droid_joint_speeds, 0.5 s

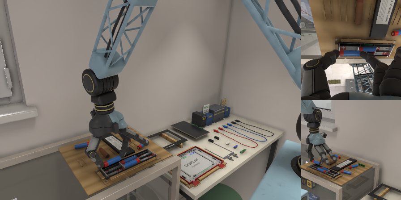R joints -49 36 -35 113 24 41 98, 611 198 61, -1 -9 -100, -13 -99 9, 61, tips 0 -47 175, 30 126 155, 0 37 179, -30 126 155. Torso joints 647. Camera 106 544 465, 65 -69 -31, -73 -69 1

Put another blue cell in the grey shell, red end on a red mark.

[0.00, 0.01, 0.01, 0.01, 0.01, -0.01, 0.00, 0.70, 0.000, 0.000, 0.000, 0.000, 0.000, 0.000, 0.000, 0.000, 0.000, 0.000, 0.000, 0.000, 0.000]
